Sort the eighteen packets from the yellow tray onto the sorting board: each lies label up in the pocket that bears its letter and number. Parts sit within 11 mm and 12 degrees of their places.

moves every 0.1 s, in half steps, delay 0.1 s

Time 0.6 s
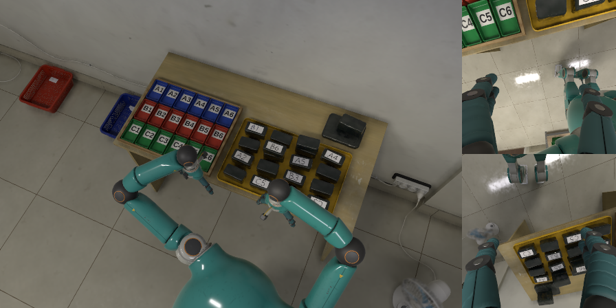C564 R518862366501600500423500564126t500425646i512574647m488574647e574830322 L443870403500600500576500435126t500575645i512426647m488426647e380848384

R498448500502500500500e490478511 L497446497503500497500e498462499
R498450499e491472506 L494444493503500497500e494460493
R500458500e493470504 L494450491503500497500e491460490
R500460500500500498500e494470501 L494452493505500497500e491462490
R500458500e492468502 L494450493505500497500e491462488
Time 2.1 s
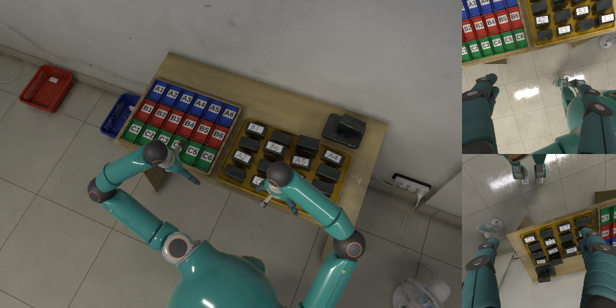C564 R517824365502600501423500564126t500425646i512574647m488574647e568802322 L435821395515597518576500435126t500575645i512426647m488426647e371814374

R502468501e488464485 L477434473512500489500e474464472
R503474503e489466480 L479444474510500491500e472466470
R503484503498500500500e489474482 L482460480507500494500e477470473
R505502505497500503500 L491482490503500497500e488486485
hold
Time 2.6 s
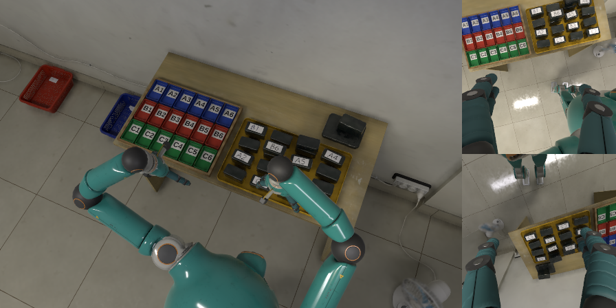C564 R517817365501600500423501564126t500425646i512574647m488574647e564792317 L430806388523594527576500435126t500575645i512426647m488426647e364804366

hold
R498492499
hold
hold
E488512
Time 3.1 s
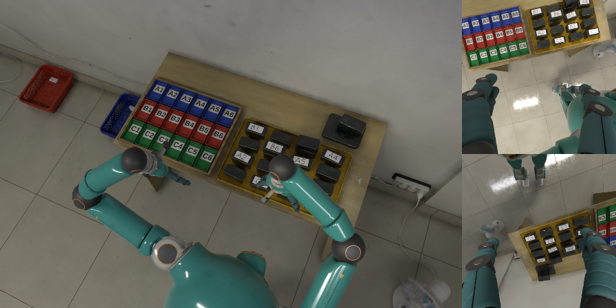C564 R518818366500600500423500564126t500425646i512574647m488574647e565793317 L430806388523594527576500435126t500575645i512426647m488426647e364804366

E462537
E431566
E412585
E414583
E438560
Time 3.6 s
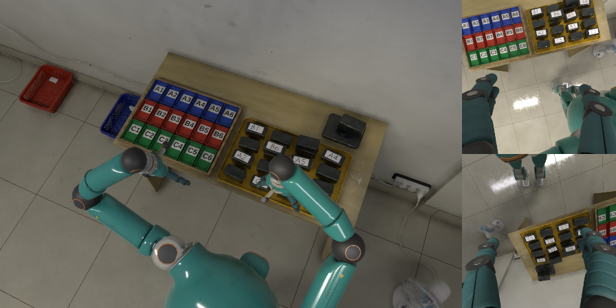C564 R518818366500600500423500564126t500425646i512574647m488574647e565793317 L430806388523594527576500435126t500575645i512426647m488426647e364804366

hold
hold
hold
hold
hold
hold
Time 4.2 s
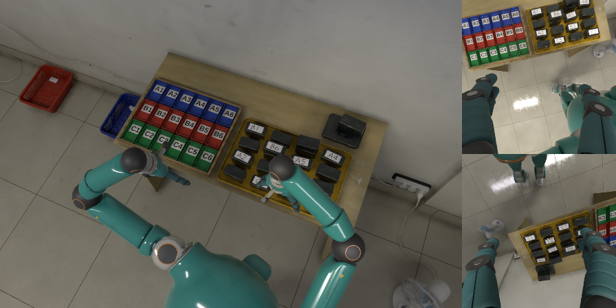C564 R518818366500600500423500564126t500425646i512574647m488574647e564793317 L430806388523594527576500435126t500575645i512426647m488426647e364804366

hold
B504500503
B514501509
B527503517
B539505525
B549506531
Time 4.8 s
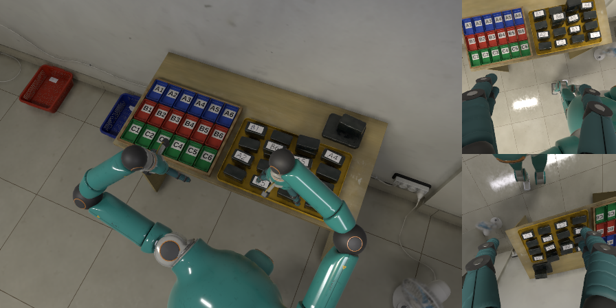C564 R519817373501600500421500561126t500425646i512574647m488574647e567793324 L430806392522593528578500438126t500575645i512426647m488426647e365804367

B556506535
B560507538
B562508539
B560507539
B556507536
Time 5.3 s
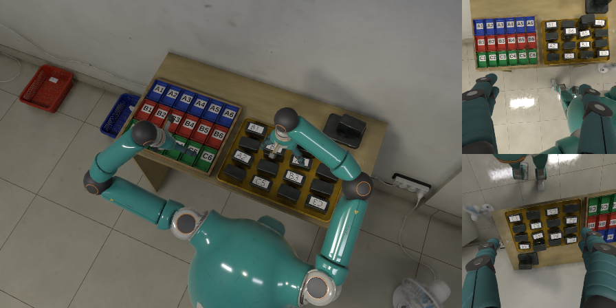C564 R523818407500600500413500549126t500425646i512574647m488574647e577793363 L433806414517594531586500449126t500575645i512426647m488426647e371804379

B550506532
B542505527
B531503521
B519502512
hold
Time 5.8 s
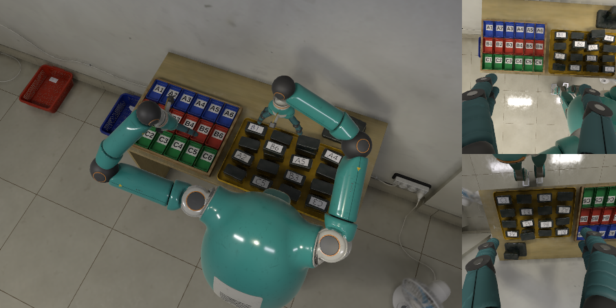C564 R523818433500600500408501540126t500425646i512574647m488574647e581793396 L432806430514594532591500459126t500575645i512426647m488426647e375804388

hold
hold
hold
hold
hold
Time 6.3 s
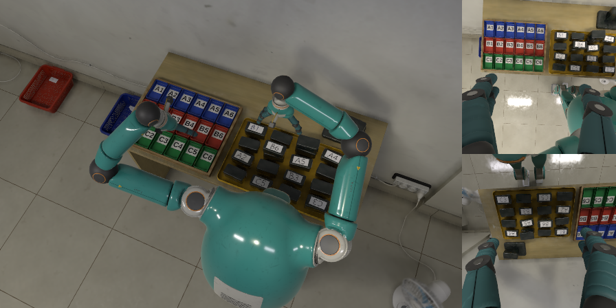C564 R522818432500600500408500540126t500425646i512574647m488574647e581793398 L432806429514594532591500459126t500575645i512426647m488426647e375804389

hold
hold
hold
hold
R511506495t500505500i500495500m500495500e516494493 Lt500495500i500505500m500505500
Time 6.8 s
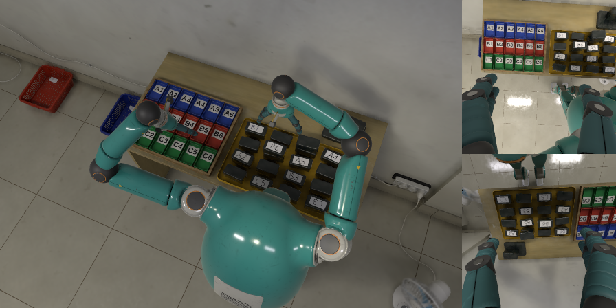C564 R523818432500600500408500540126t500425646i512574647m488574647e581793399 L432806429514594532591500459126t500575645i512426647m488426647e375804389

R527516486t500509500i500494500m500494500e538490483 Lt500491501i500506501m500506501
R552528475t500504501i500497501m500497501e568484465 Lt500496501i500503501m500503501
R574540465t500501500i500499500m500499500e590480447 Lt500499500i500502500m500502500
R594552456t500502500i500496500m500496500e605486431 Lt500498499i500503499m500503499
R606560448t500503499i500497499m500497499e611510429
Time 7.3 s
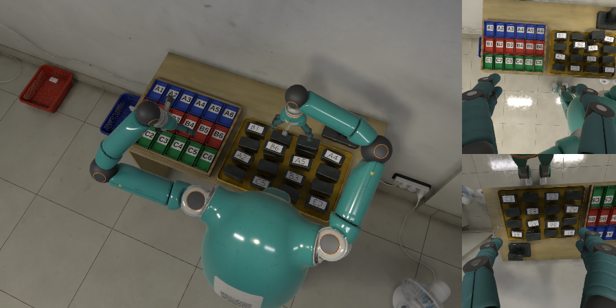C564 R536825426501600501408500540121t500431646i512569647m488569647e595789391 L432806429514594532591500459121t500569646i512431647m488431647e375804389

R610562447t500503499i500497499m500497499e607534430 Lt500497499i500503499m500503499
R609562449t500501500i500501500m500501500e598542426 Lt500499500i500501500m500501500
R608560447t500506501i500495501m500495501e590542416 Lt500494502i500506502m500506502
R608560447t500500501i500498500m500498500e579540408 Lt500500501i500502500m500502500
R608562447t500505501i500494501m500494501 Lt500495501i500505501m500505501
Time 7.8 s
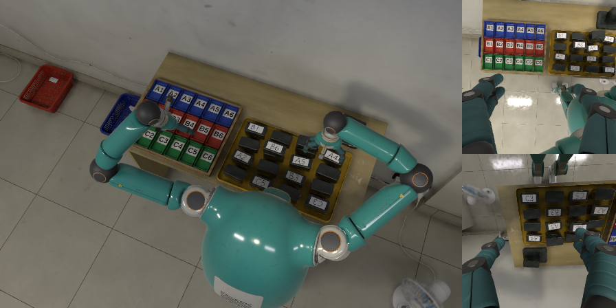C564 R566842412500600501408500540110t500436646i512564647m488564647e623797370 L432806429514594532591500459110t500564646i512437647m488437647e375804389

R608560447t500498499i500502499m500502499 Lt500501499i500499499m500499499
R606560448t500504500i500498500m500498500 Lt500497500i500502500m500502500
R609560449499502498500t500498499i500502499m500502499 Lt500502499i500498499m500498499
R609560449
R608560447
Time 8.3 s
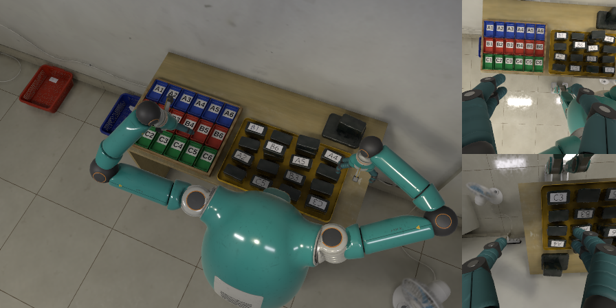C564 R596859398500600500409500541107t500437646i512562647m488562647e639807339 L432806429514594532591500459108t500563646i512438647m488438647e375804389

R608560447
R608560447
R606560448
R603558452499500498500
R587548459
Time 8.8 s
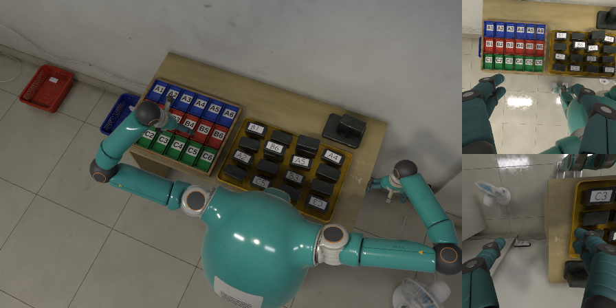C564 R626876384500600500409499541110t500436646i512563646m488563646e638808311 L432806429514594532591500459110t500564646i512437646m488437646e375804389

R567536468
R542522481
R520510491
R505504498
hold
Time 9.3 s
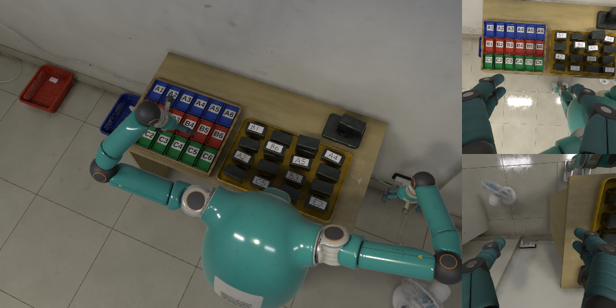C564 R639883377500600500409500541110t500436646i512563646m488563646e635807304 L432806429514594532591500459110t500564646i512437646m488437646e375804389

hold
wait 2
L498502501
L497502503499498498500
L495502504499496498500
L494504505498496496500e498508501
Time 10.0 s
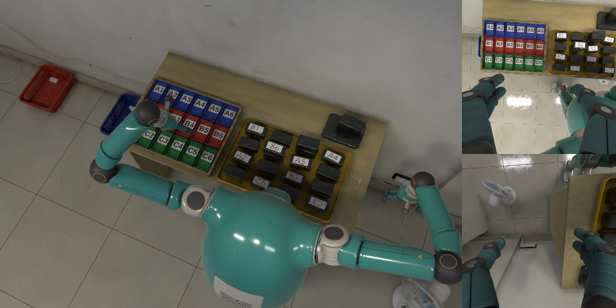C564 R639884378500600500409500541110t500436646i512563646m488563646e635807304 L432806430514594532592500460110t500564646i512437646m488437646e375804388

L492508508500496496500e496514502
L491508509500494496500e495514498
L491510509498492495500e496510495
L490512511498492495500e495516498
L488514512497492493500e495520498
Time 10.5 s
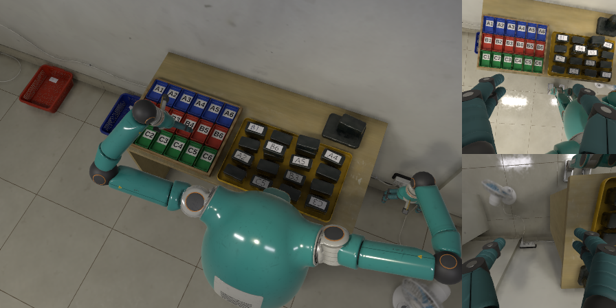C564 R639883378500600500409500541110t500436646i512563646m488563646e635807304 L429809432517593531594495465110t500564646i512437646m488437646e374807388

L487516515497492493500e495520498
L485518515499490492500e493524499
L486520517498490490500e493526499
L487524519495490489500e494528501
L487528521493490490500e495532502
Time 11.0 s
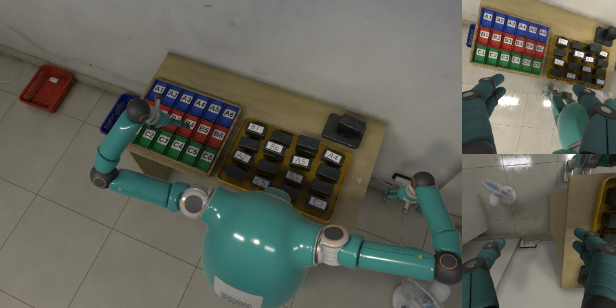C564 R639883378500600500409500541110t500436646i512563646m488563646e635807304 L425814436522593530595486474110t500564646i512437646m488437646e372813387

L488528523495490489500e495534504
L489532525494490487500e496538506
L489536525492490486500e497538508
L494540527492492486500e499540512
L500542529492492486500e500544515
